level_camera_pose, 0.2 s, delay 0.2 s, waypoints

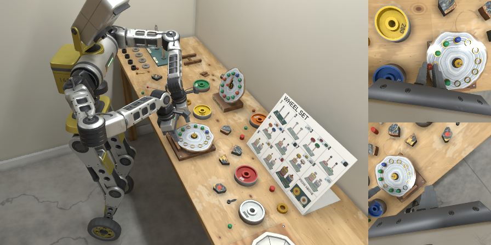R -12 915 931, 29 96 -3, -10 0 -100, 0. L 36 1003 1156, 29 96 3, 10 1 -100, 14. Base. Camera 1088, 1 66 75, 100 -2 0
R497729483529596497490500400000 L509751539529596503510501400014 B500500500

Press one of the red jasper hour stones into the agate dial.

R497729483530595497490500400000 L510750534530595503509500400000
